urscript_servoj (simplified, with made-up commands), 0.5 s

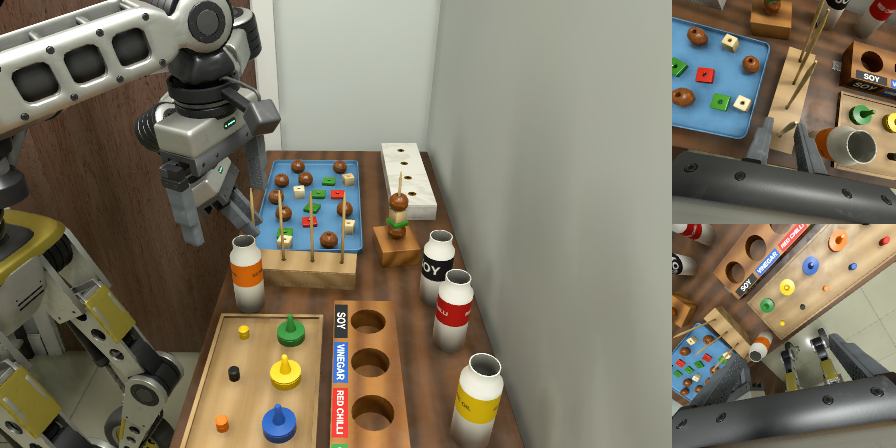R joints 111 25 -92 77 -70 97 -113, 497 -100 261, 1 9 -100, -24 -97 -9, 110. L joints 100 28 -107 124 -122 88 114, 432 96 103, 55 14 -82, 25 -97 0, 28. Torso joints 393. Base. Camera 743 -558 551, -21 82 -53, 97 25 0
right: servoj([1.9359, 0.4412, -1.5976, 1.3385, -1.2302, 1.6900, -1.9673])
right: rq_move(0)
left: servoj([1.7458, 0.4903, -1.8660, 2.1621, -2.1318, 1.5379, 1.9839])
left: rq_move(190)
set_torso([0.393])
set_base([0.000, 0.000, 0.0000])

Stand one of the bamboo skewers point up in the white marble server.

left: servoj([1.7461, 0.4907, -1.8656, 2.1637, -2.1320, 1.5383, 1.9849])
left: rq_move(240)
